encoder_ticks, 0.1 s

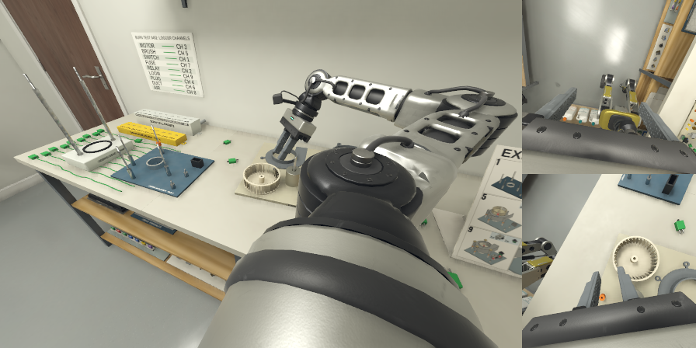R joints 87 126 -86 102 -62 80 -66, 219 -548 184, 36 30 -88, 64 -76 0, 30. L joints 156 40 -110 103 -37 104 -119, 299 164 442, 0 0 -100, 0 -100 0, 110. Torso joints 396. Base. Head -66 38. Camera 74 -79 482, 32 -72 -61, -91 -41 0
3041,3483,1073,3205,1337,2958,1293,30,3822,2503,796,3222,1626,3230,692,110,396,0,0,2048,1296,2480

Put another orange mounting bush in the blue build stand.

3041,3480,1073,3204,1336,2957,1295,30,3820,2502,795,3220,1625,3230,690,110,396,-42,0,2047,1297,2479
